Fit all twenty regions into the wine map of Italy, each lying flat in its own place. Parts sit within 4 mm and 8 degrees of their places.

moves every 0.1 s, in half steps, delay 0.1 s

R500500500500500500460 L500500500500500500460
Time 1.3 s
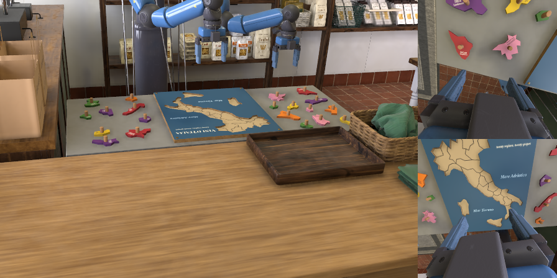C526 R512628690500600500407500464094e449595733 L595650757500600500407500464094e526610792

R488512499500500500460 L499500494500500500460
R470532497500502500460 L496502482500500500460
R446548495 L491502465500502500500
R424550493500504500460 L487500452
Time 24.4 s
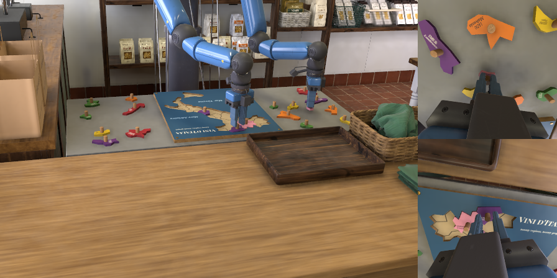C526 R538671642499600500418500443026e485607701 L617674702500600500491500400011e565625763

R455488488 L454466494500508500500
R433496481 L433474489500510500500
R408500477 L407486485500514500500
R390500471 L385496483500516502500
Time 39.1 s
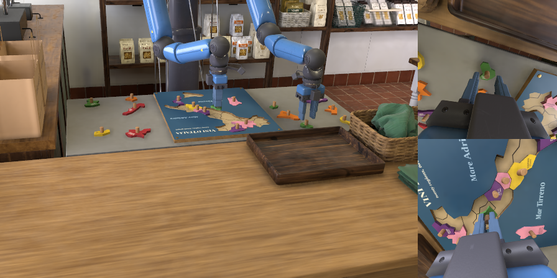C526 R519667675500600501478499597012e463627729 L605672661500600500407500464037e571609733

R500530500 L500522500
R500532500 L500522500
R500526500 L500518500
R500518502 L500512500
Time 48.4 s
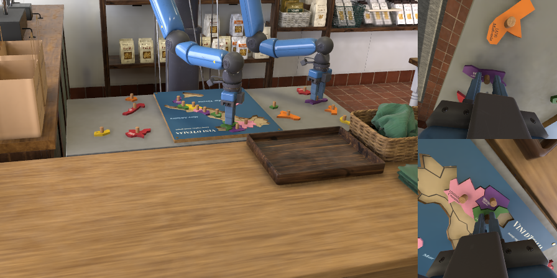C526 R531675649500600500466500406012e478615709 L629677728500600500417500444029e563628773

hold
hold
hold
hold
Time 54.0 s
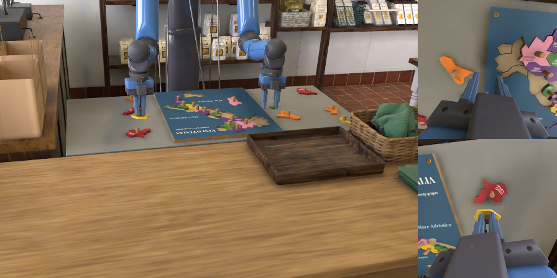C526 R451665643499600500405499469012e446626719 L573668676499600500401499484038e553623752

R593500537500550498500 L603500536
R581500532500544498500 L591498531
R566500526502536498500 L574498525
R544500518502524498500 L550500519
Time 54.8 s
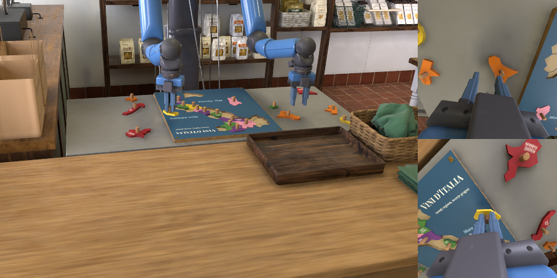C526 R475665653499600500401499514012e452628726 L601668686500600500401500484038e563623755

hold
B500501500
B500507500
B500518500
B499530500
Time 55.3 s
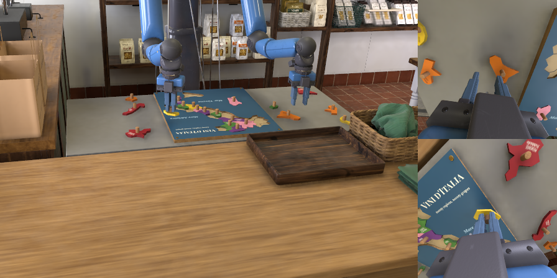C526 R476666653500600501401500514012e453628727 L602667686500600500401500484038e564623755

B499539500
B498547500
B498551500
B498551499
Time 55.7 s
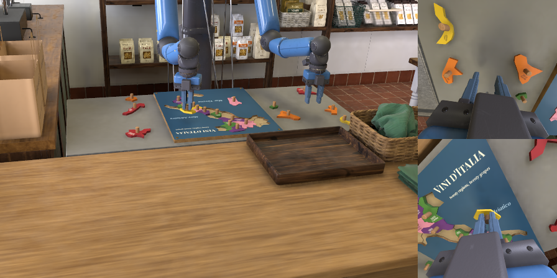C526 R494665661500600500401500514012e468628733 L619668694500600500401500484038e579623761

B499548499
B499542500
B499534500
B499523500
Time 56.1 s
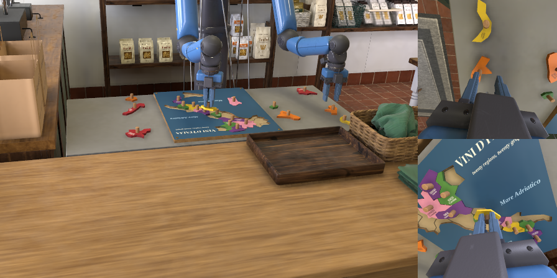C526 R513665669499600500401499514012e487628741 L638668701500600500401500484038e598623769

B500511500
hold
hold
hold
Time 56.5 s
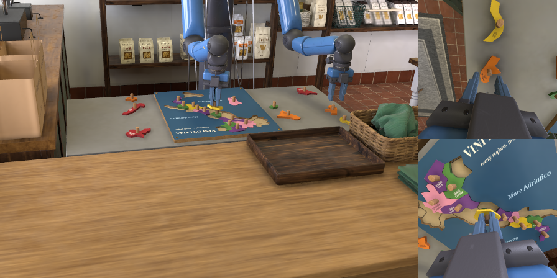C526 R517665670499600500401499514012e493628743 L642668703500600500401500484038e604623772

hold
hold
R506504503
R504512502
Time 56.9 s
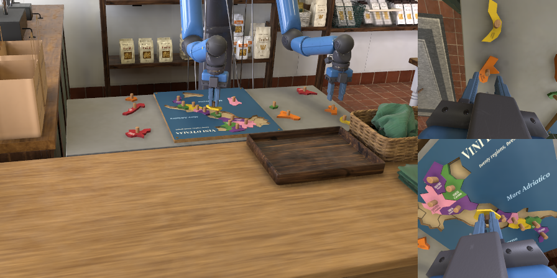C526 R516665670500600500401499514012e493628743 L642668703500600500401500484038e604623772

hold
hold
R498500500
hold
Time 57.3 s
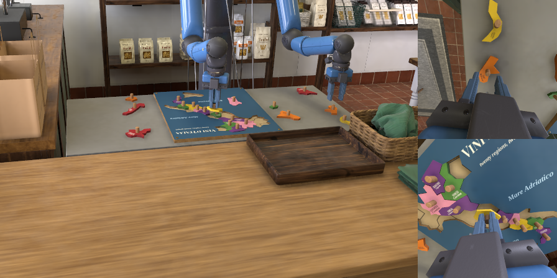C526 R516667670500600500401500514012e493628744 L641667703500600500401500485038e604623772

R502502500 L502504502500500500491
R498516500 L500520502
R494530497 L496536504
R494532497 L496538502
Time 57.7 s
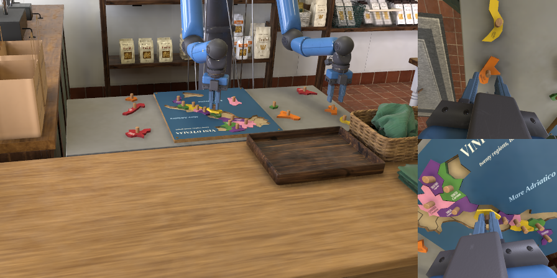C526 R516670670499600500401499514012e493628744 L642671703500600500401500484035e604623772

R498528500 L498532500
R500520500 L500522500
R500512500500500500514 L502514500500500500471
hold
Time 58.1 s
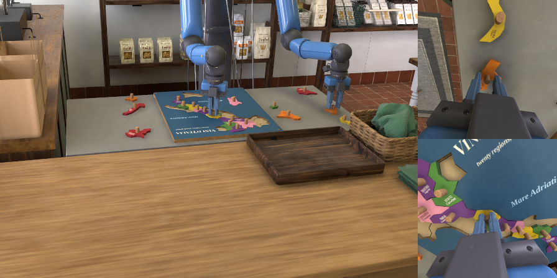C526 R516675670500600501401499514012e492628745 L641677703500600500401500485022e603624773

L500500500
hold
hold
hold
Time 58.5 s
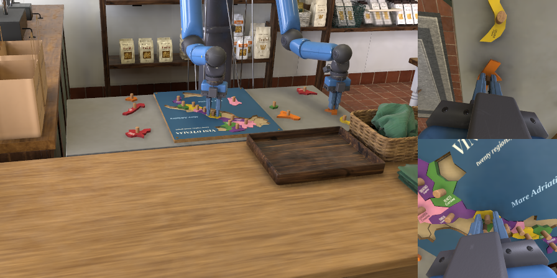C526 R516676670500600501401499514026e492628745 L641677703500600500401500484012e603624773

R500496500 L500498500
R500480500 L500486500
R500464500 L498470500
R494464497500496500500 L490460499500498500500
R486476495500492500512 L478460498500494500500
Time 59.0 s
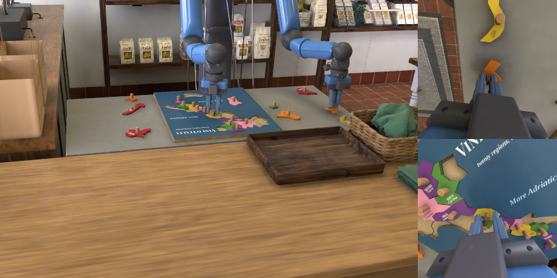C526 R516671670500600500401500514026e492628744 L641674703500600500401500484012e603624773

R475488488500486500500 L456466494500488500500
R466496481500480500500 L435474492500480500500
R451500471500472500500 L409486487500474500500
R441500466500464500500 L389496485500470502500
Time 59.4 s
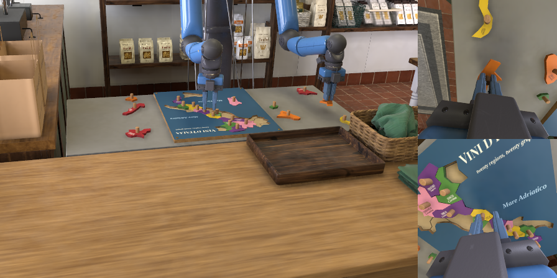C526 R511668667500600501400500504026e492627742 L632667702501600500403501475012e600625773

R437500464500462500500 L383498485500466502500
R435500464500462500500 L381500484500466502500
R435498466500462502500 L381500482500466502500
R437498466498460502500 L381500482500466502500
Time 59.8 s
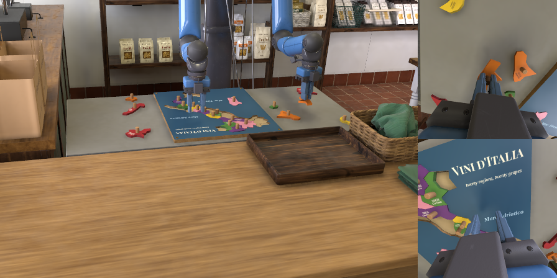C526 R497668659500600501403500476038e489626737 L607666698501600500412500452012e592626775

R437500464498460500500 L381500482500466502500
R437500464500462500500 L381500482500466500500
R437498464500462502500 L381500482500466500500
R435498464500460502500 L381500482500466502500
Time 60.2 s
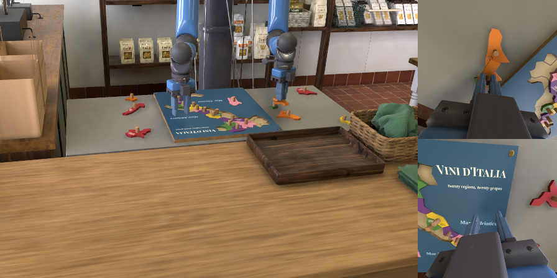C526 R483668651500600500414500449038e485624730 L581666695501600500427501431012e585625772

R435500464500462500500 L381498482500466502500
R437500464500462500500 L381498484500466502500
R437498464498462500500 L381500484498466502500
R437498466498462502500 L381500482498466502500
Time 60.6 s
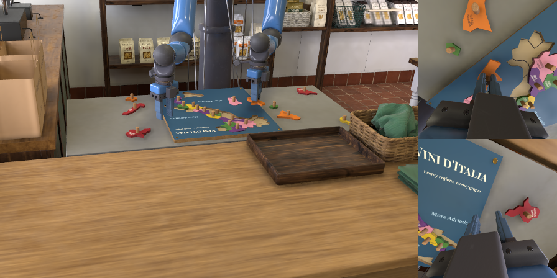C526 R469668643500600501433500426038e480619721 L555666691501600501447501415012e577622766

R437504466500460502500 L381498482500466502500
R437508466500462500500 L383498483500466502500
R445510469498468500500 L397500484500472500500
R456512476498474502500 L417500488500478500500
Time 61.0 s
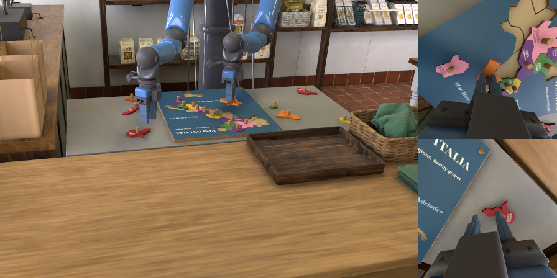C526 R455669635500600500458500409038e474613713 L529666687500600500471500404012e565616758

R471510483500480502500 L443502490498482502500
R483504488500488500500 L464506495498488502500
R492500495500494500500 L484504498
hold
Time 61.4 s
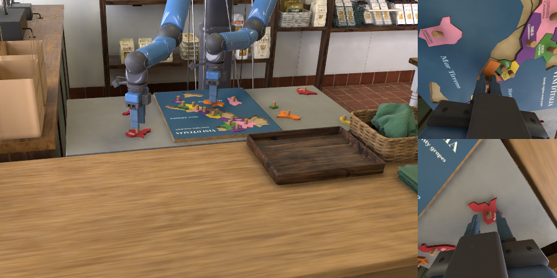C526 R448672631500600500472500404038e470609708 L515667685501600500484500401012e557610753

hold
hold
R500512500498500500491 L500516498
R500522500 L500532498
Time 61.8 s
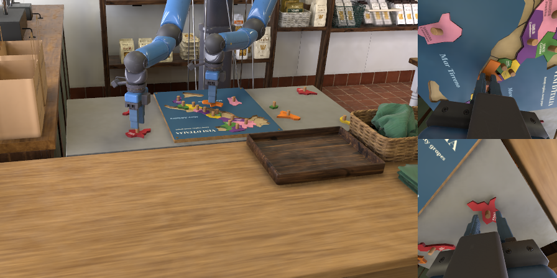C526 R448672631500600500473500404038e470609707 L515667685500600500485500401012e557610753

R500522502 L500532500
R500516500 L500526500
R500512500 L500518500
R500508500500500500471 L500510500500500500514
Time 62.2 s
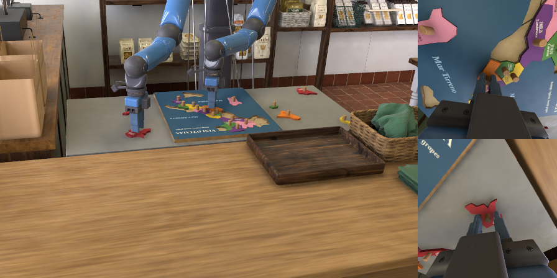C526 R448676631500600499473499404029e470609708 L514674685500600500485500401012e556609753

L500504500
hold
hold
hold
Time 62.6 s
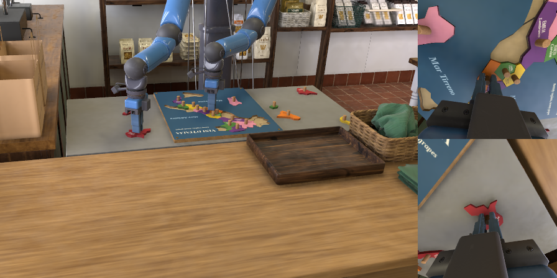C526 R448677631500600500473499404012e470608707 L514675685500600500484500401020e556609753

hold
R500498502 L500496500
R500486502 L500480500
R502470500500502500500 L502464502
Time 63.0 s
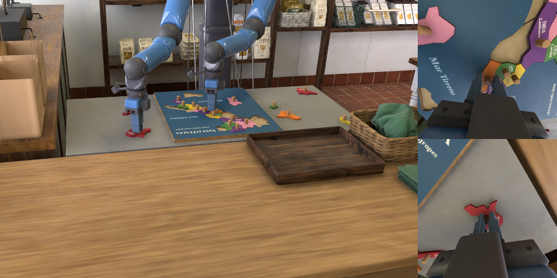C526 R448677631500600500473500404012e470609707 L514675685500600500485500401026e556609753

R510460503500506500500 L509466507
R521460508500512500500 L519476514500502500512
R539466512500522500500 L538486526500504500500
R559472516502534500500 L555496537500506500500
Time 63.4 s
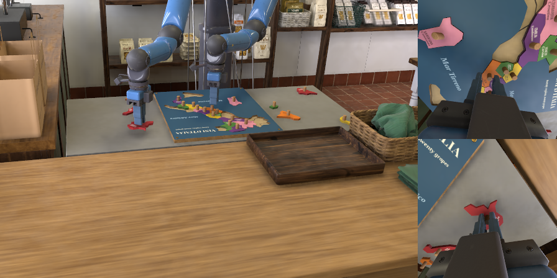C526 R451669632500600499466499406012e471610709 L517668687500600500483500401026e558611755

R582484522502546500500 L576500550500510500500
R600494528500556500500 L595500561502512500500
R606500530500562500500 L602502568502512500500
R606500530500562498500 L600502568500512500500
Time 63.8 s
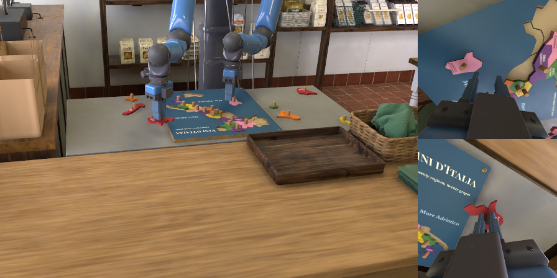C526 R469666637499600500434499425012e479616715 L535668698500600500476500403038e569621767

R606500530500562498500 L600500568500512498500
R604500530500562498500 L600500568502512498500
R604500528500562500500 L600502566502512498500
R604500528500562500500 L600502566500512498500
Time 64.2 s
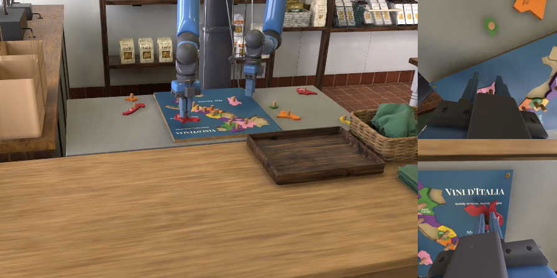C526 R493666644499600500407499463012e488620722 L557668713499600500468500405038e581628785

R606500530500562498500 L602502568500512498500
R606500530500562498500 L602500568500512500500
R604500530500562498500 L600500566500512500500
R604500530500564498500 L600502566502514498500
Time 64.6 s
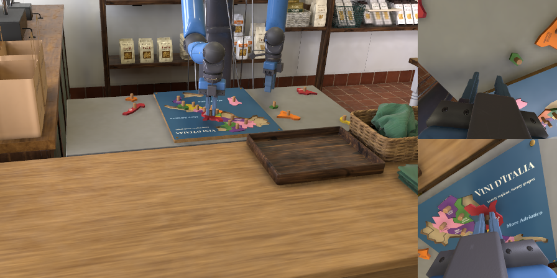C526 R516666650499600500400499509012e495621726 L579668728499600499459499409038e587630803

R604500528500564498500 L600502566502514498500
R606498528500562498500 L600500566500512498500
R606498528500562498500 L600500566500512498500
R602500528500560498500 L600504566500512498500
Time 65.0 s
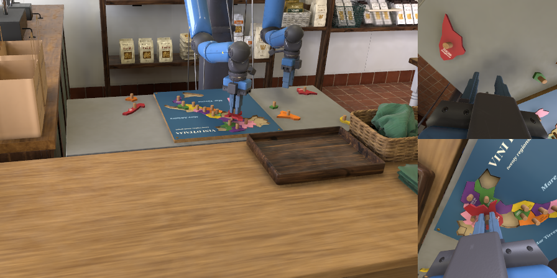C526 R539666657499600500416499554012e503621727 L601668743499600500450499413038e584629817

R590500525500554498500 L587512559500510498500
R572500521500544500500 L572518547502508496500
R551502515500530500500 L551516531502506496500
R531506509500520498500 L532512519500504498500
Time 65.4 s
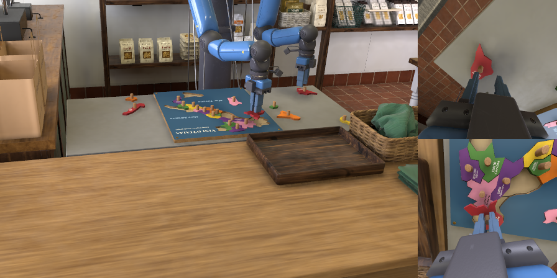C526 R557666662499600500441499581012e511618727 L618670754499600500444500417038e576628820

R516506504500510498500 L517508510
hold
hold
hold
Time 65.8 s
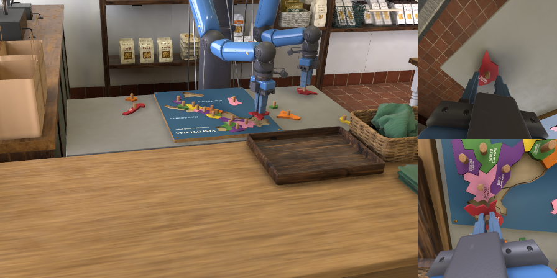C526 R560667663500600500446500584012e513618727 L621672756500600500443500418038e574628819

hold
hold
R498498500
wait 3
R500516500
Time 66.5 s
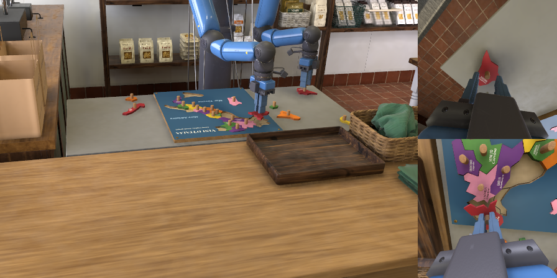C526 R560667663500600500446500584012e513618727 L621672756500600500443500418038e574628820

R500530500
R500532500
R500526500
R500518500
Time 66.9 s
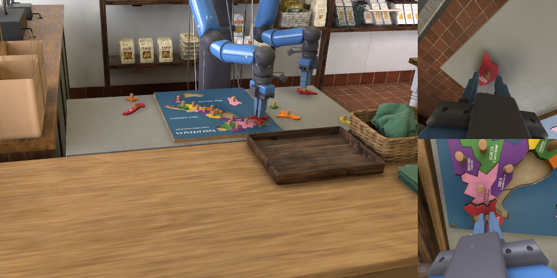C526 R560672663500600501446500584012e513618727 L621672756500600500443500418038e574628820

R498510500500500500514
R498504500
hold
hold
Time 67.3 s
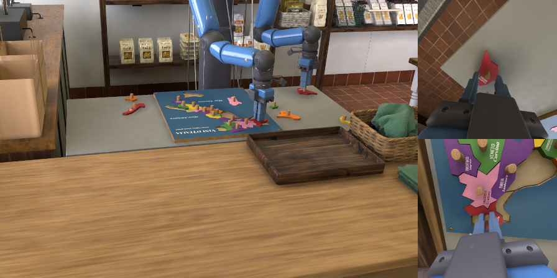C526 R560675663500600501446499584012e513618727 L621672756500600500443500418038e574628820

hold
hold
R500496500
R500480500
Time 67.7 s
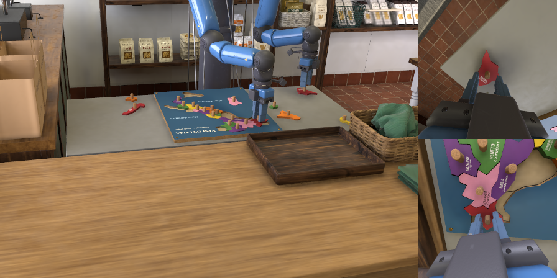C526 R560675663500600501446500584026e513618727 L621672756500600500443500418038e574628820

R502464500
R509466507500494500500
R521476514500486500512
R540488526500474500500
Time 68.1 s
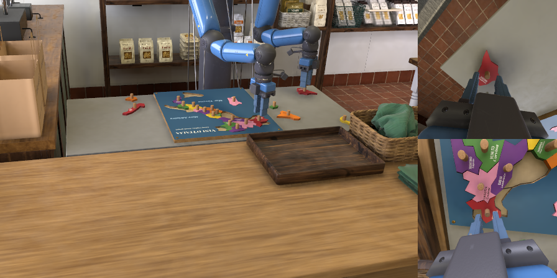C526 R561669663500600500443500583026e513618727 L621672756500600500443500418038e574628820

R559496538500462500500
R581500554500448500500
R596502564500438500500
R589510561500442500500
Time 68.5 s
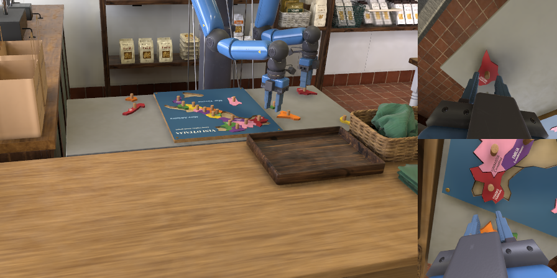C526 R576668673500600500420500560038e519617729 L621672756500600500443500418038e574628820

R574514549500452500500
R551516535502466500500
R532510519500478498500
R515506510500490498500
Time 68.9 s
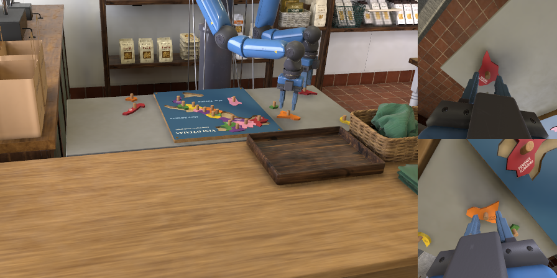C526 R590671683499600500405499531038e527614731 L621672756500600500443500418038e574628820

hold
hold
R500498500500500500500
R500502500500500500491
R500514500
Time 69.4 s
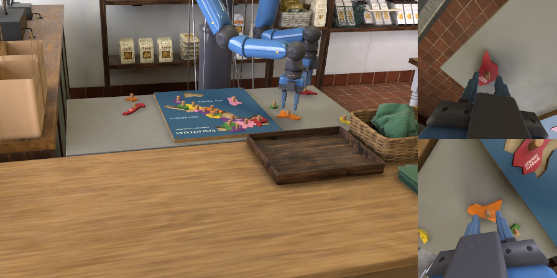C526 R591672683500600500404500528038e528613732 L621672756500600500443500418038e574628820

R498526500
R498526500
R500518500500500500472
R500508500
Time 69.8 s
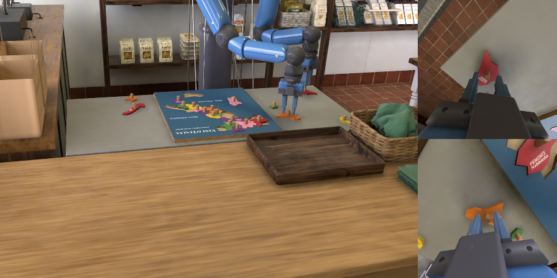C526 R591677683500600501404499528022e528613732 L621672756500600500443500418038e574628820

hold
hold
R500498502
R500486502
R498472500
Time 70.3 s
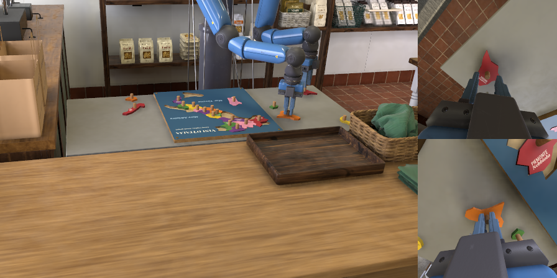C526 R591677683500600501404499528012e528613732 L621672756500600500443500418038e574628820

R489462505500498500500
R477460510500496500500
R456466520500492500500
R437474528500490500500
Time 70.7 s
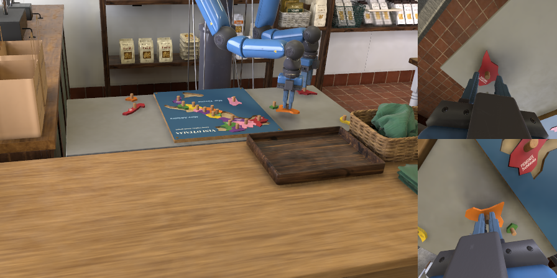C526 R589670685500600500404500527012e526615733 L621672756500600500443500418038e574628819

R412486540502486502500
R391496548502482502500
R383502551500480500500
R380502553500480502500
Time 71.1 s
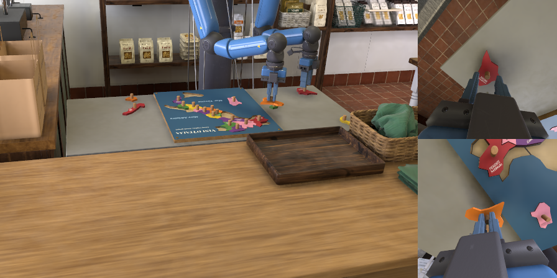C526 R571666692500600500401500516012e511624743 L621672756500600500443500418038e574628819

R382500553500482502500
R382500553502482502500
R382502553502480502500
R382502553500480502500
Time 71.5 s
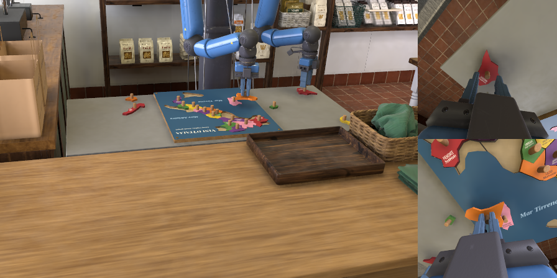C526 R545666704500600500400500502012e491630759 L621672756500600500443500418038e574628819

R381502551500482502500
R381502551500482502500
R382502553500480502500
R387502551500480502500
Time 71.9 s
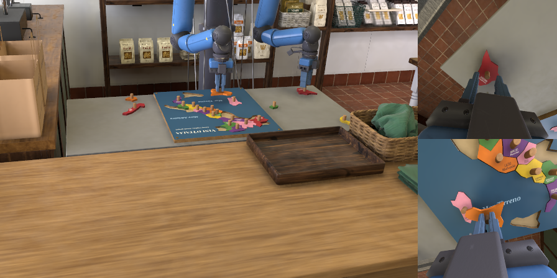C526 R519666715500600500401500488012e476628779 L621672756500600500443500418038e574628819

R399500544500484502500
R418502536500486502500
R441506526500490502500
R462508516500494502500
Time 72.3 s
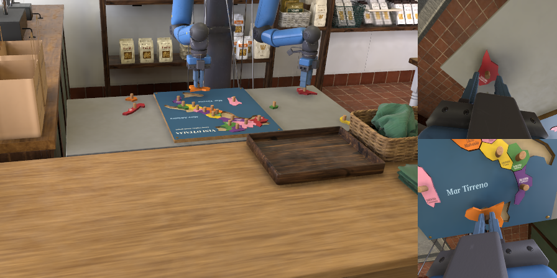C526 R497666725500600500403500475012e476622800 L621672756500600500443500418038e574628819

R481506506
hold
hold
hold
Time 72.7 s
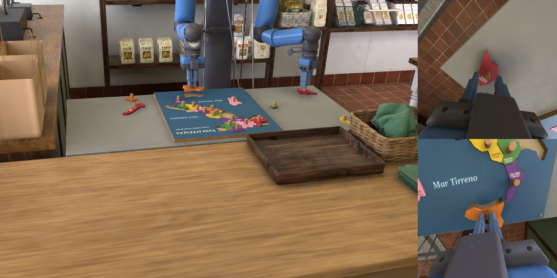C526 R493667727500600500404500472012e479620805 L621672756500600500443500418038e574628820

R498516500 L500510500500500500491
R498532500 L500520502
R500532500 L500522502
R500526500 L500518500
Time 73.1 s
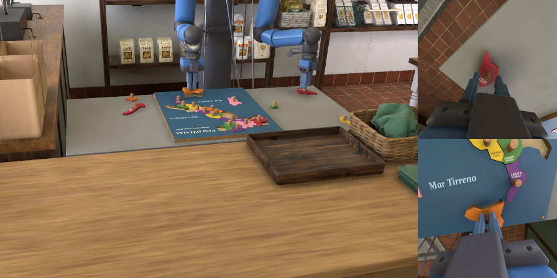C526 R492671727499600500404500473012e479620805 L621674756500600500443500418029e574627820

R500518500 L500512498
R500510500500500500514 L500508500500500500471
R500504500
hold
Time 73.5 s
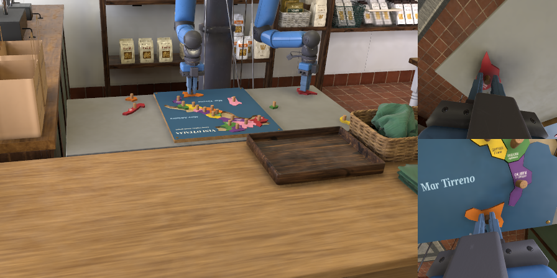C526 R492675727499600500404500472012e479620805 L621677756500600500443500418015e574627820

hold
L500500500
hold
R500496500 L500498500
R500482500 L500486500
